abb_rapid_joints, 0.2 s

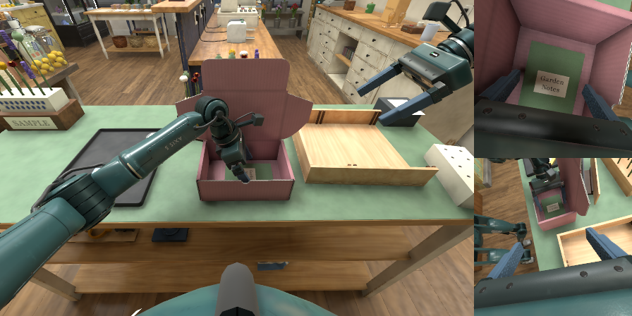R joints 85 62 -63 81 -55 91 -58, 496 -281 258, 6 71 -71, 100 -9 0, 110. L joints 61 12 -57 76 -109 85 -37, 518 -34 38, 0 -44 -90, -100 0 1, 110. Torso joints 361. Base. Head 0 42. Camera 113 0 455, 74 0 -67, 0 -100 0
T_ROB_R: MoveAbsJ [85.4,61.7,-62.7,81.2,-55.3,91.0,-58.4], vmax, fine, tool0;
T_ROB_R: g_MoveTo 110.0;
T_ROB_L: MoveAbsJ [60.9,11.6,-57.2,76.3,-109.1,85.1,-36.9], vmax, fine, tool0;
T_ROB_L: g_MoveTo 110.0;
Set_torso [360.6];
Set_base [0.0,0.0,0.0];
Set_head [0.1,42.4];

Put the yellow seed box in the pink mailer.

T_ROB_L: MoveAbsJ [65.6,11.7,-55.2,78.3,-106.1,89.9,-33.6], vmax, fine, tool0;
Set_base [-0.2,-0.2,0.0];
Set_head [0.2,42.3];
